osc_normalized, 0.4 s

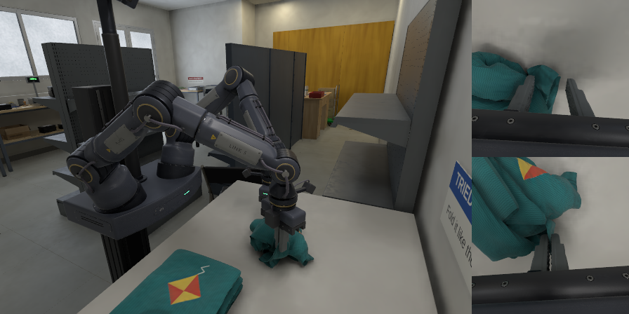R 612 -98 862, 0 1 -100, 89 -46 0, 3. L 518 84 824, 0 0 -100, 1 100 0, 44. Base. Camera 770 -631 1302, -44 83 -33, 89 46 -3

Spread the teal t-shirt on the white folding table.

[0.000, 0.000, 0.000, 0.000, 0.000, 0.000, 0.91, 0.000, 0.001, -0.053, 0.000, 0.000, 0.000, 0.21, 0.000, 0.000, 0.000]
